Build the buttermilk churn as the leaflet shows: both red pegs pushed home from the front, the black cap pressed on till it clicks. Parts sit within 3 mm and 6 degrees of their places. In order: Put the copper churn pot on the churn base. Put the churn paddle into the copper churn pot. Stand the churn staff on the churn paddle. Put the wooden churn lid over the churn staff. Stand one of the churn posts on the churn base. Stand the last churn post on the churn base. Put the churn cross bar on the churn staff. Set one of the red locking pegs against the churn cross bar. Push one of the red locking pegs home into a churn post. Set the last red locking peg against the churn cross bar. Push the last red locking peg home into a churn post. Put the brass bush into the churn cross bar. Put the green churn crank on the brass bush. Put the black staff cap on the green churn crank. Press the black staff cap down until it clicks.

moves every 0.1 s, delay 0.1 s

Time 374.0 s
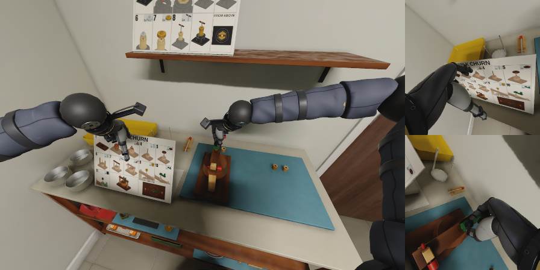C539 R516599359500600500468500595006t515533624i515564626m506544574r490540566l478539560e597526309 L433585337500600500542500409096t515513623i524394624m506394625r490460566l479461559e376549270

Rt501512496i502488496m500500497r500500497l501500497
Rt502516495i503484495
Rt501515495m500500497r500500497l501500497
Rt501516495m500500497r500500497l501500497
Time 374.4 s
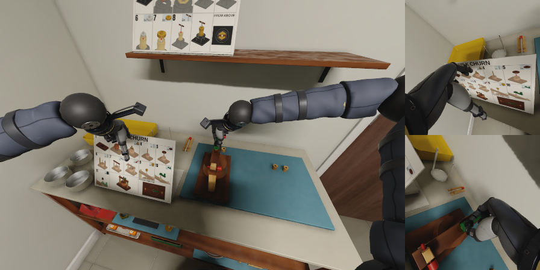C539 R516599359500600500468500595005t516534624i516563625m507544572r490540564l479539557e597526309 L433585337500600500542500409096t515513623i524394624m506394625r490460566l479461559e376549269

Rm500500497r500500497
Rm500500497r500500497l500500498
R500499500m500500497r500500497l500500498
hold
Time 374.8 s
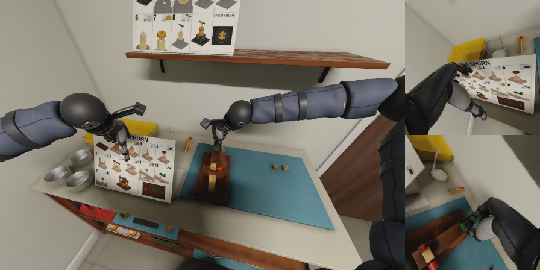C539 R516599359500600500468500595004t515534624i516563625m507544568r490540560l479539554e597526309 L433585337500600500542500409096t515513623i524394624m506394625r490460566l479461559e376549270

Rm500500497r500501498l500501498
hold
hold
Rt502515495m500501498r499501499l500501499
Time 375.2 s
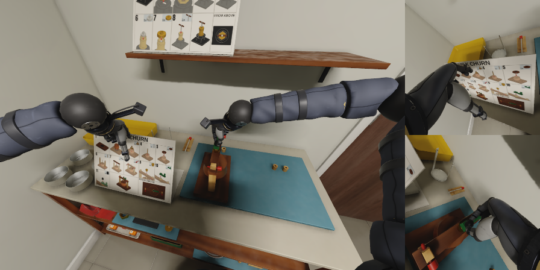C539 R516599359500600500468500595004t515534624i516563625m507544565r491540557l479540552e597526309 L433585337500600500542500409096t515513623i524394624m506394625r490460566l479461559e376549270

R500500499501500500500
hold
R501501499501500501500r500502499l500501499
R501501499502500501500
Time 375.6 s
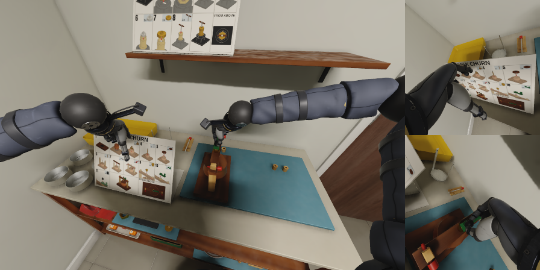C539 R516599359500600501468499595005t516534624i516563625m507545563r490541557l478541551e597526308 L433585337500600500542500409096t515513623i524394624m506394625r490460566l479461559e376549269

hold
R500500499501500501500
R500500499501500501500
R500501499502500501500
